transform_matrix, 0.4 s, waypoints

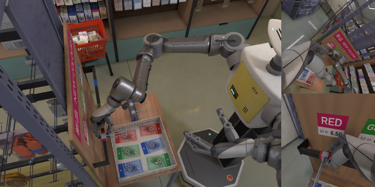R 784 18 393, 6 51 -86, 100 -3 6, 11, tips 15 32 134, 16 69 136, 7 48 68, -11 46 60. L 458 184 672, 22 -96 -18, -88 -28 38, 104, tips 9 10 133, 25 -112 135, 6 -113 135, -11 -113 131. Camera 712 420 1252, -13 -55 -82, -97 24 0
right matrix: -0.001 0.998 0.063 0.784 0.858 -0.031 0.513 0.018 0.514 0.055 -0.856 0.393; gripper: 0.011; thumb: 0.015 0.032 0.134; index: 0.016 0.069 0.136; middle: 0.007 0.048 0.068; ring: -0.011 0.046 0.060
left matrix: 0.411 -0.884 0.225 0.458 -0.078 -0.280 -0.957 0.184 0.908 0.376 -0.184 0.672; gripper: 0.104; thumb: 0.009 0.010 0.133; index: 0.025 -0.112 0.135; middle: 0.006 -0.113 0.135; ring: -0.011 -0.113 0.131

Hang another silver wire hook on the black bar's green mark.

right matrix: -0.001 0.998 0.064 0.785 0.858 -0.032 0.513 0.018 0.514 0.055 -0.856 0.392; gripper: 0.018; thumb: 0.015 0.027 0.134; index: 0.016 0.075 0.136; middle: 0.007 0.047 0.079; ring: -0.011 0.044 0.070
left matrix: 0.410 -0.884 0.225 0.458 -0.080 -0.280 -0.957 0.183 0.908 0.375 -0.185 0.672
